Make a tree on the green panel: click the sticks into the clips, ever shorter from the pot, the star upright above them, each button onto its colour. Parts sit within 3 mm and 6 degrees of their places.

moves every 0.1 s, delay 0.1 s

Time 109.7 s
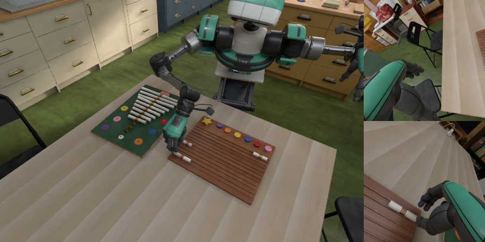C544 R496673392496600494447493416017t515531624i524563625m506563626r490540566l479539559e475637493 L650608411499600500507500600096t515512623i521394624m504394625r487393622l472396602e705610480

R501501500499500500500
hold
hold
R499508501t500498500i500501500m500502499
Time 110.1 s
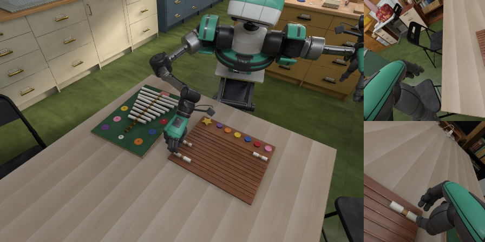C544 R497673392496600493447491416017t515531624i524563625m506563626r490540566l479539559e475638493 L650608411499600500507500600096t515512623i521394624m504394625r487393622l472396602e705610480

R500516501500501500500
R500519501m500502500
R500516500e500503501
R500513500
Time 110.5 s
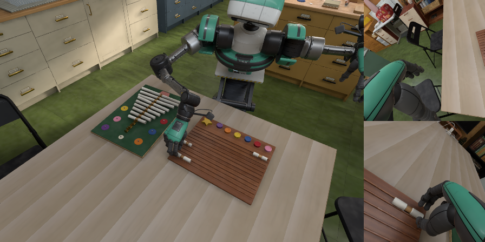C544 R497680392495600493446492416020t515529624i524564625m506565625r490540566l479539559e476640494 L650608411499600500507500600096t515512623i521394624m504394625r487393622l472396602e705610480

R500509500
R500505500
hold
R500501500
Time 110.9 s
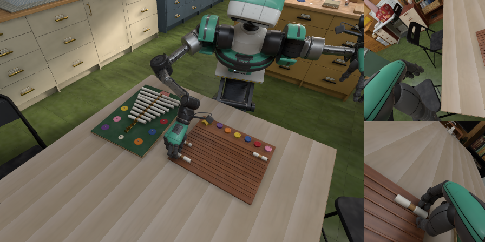C544 R496683392495600493446491416021t515529624i524564625m506565625r490540566l479539559e476641494 L650608411499600500507500600096t515512623i521394624m504394625r487393622l472396602e705610480

Rt500500501
Rt500502501i500497500m500497500
Rt501504500i500495500m500495500
Rt501506500i500495500m500495500
Ri500495500m500495500
Rt500506500i499500500m500499500
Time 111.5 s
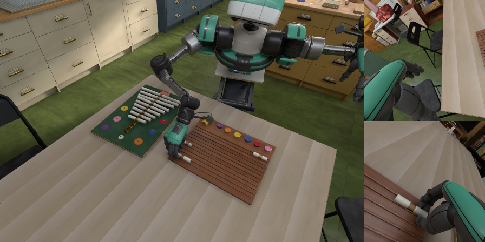C544 R497683392496600493446491416016t515530625i524561626m506561626r490540566l479539559e476641494 L650608411499600500507500600096t515512623i521394624m504394625r487393622l472396602e705610480

Rt500507499
Ri499496499m500497499
Rt501511496i499492498m500493497r500500498l500500498
Rt502515495i499490497m499491496r500500497
Rl501500497
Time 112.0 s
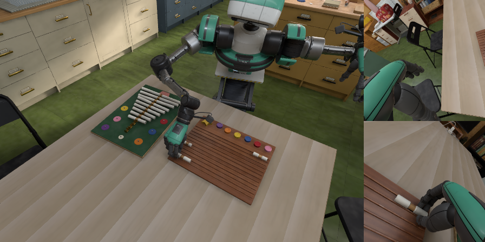C544 R497683392496600493446491416012t515533625i524560626m507560626r490540566l479539559e476641494 L650608411499600500507500600096t515512623i521394624m504394625r487393622l472396602e705610480

R500501501t502515495r500500497
R500498501r500500497l501500498
R500495501l500500498
R500489500r499500497l500500498
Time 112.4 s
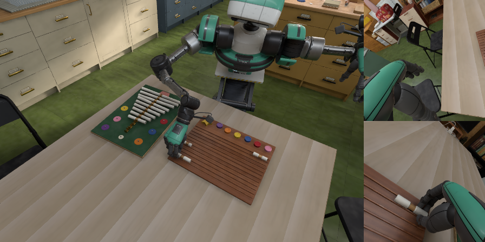C544 R496683392495600493446492416011t515534625i524559626m506560625r491540561l480539555e476641494 L650608411499600500507500600096t515512623i521394624m504394625r487393622l472396602e705610480

R499483501
R495480504501499500500r500501497l500501498
R489479508503499499500
R478479516505499497500
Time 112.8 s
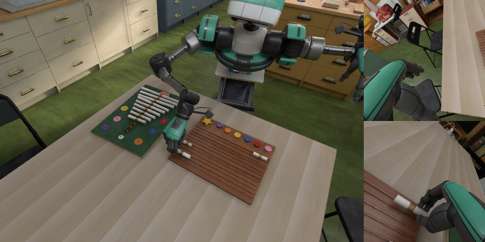C544 R495676393496600494447493416011t515534625i524559626m506559625r490540558l479540553e475639494 L650608411499600500507500600096t515512623i521394624m504394625r487393622l472396602e705610480

R469481523506499496500t501515495r499501498l500501498
R462485529506498496500e480486527
R459489531507498496500e481486530
R457493532507498496500r500502499e483488531
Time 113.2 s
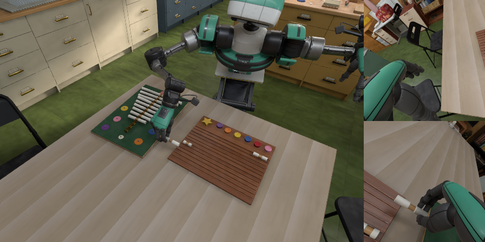C544 R482669404501600502448502414011t514534624i524559626m506559625r490541556l478541551e468634502 L650608411499600500507500600096t515512623i521394624m504394625r487393622l472396602e705610480

R458496532507498496500e486490530
R458498532507499496500e488490529
R457499532507499496500
R457501532507499496500
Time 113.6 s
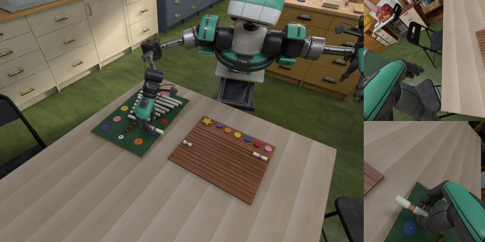C544 R464667418507599512451514414011t514534624i524559626m506559625r490543556l478541551e462629515 L650608411499600500507500600096t515512623i521394624m504394625r487393622l472396602e705610480

R457503532506498496500
R459506531506498496500
R462509529507499496500
R468511523507499496500
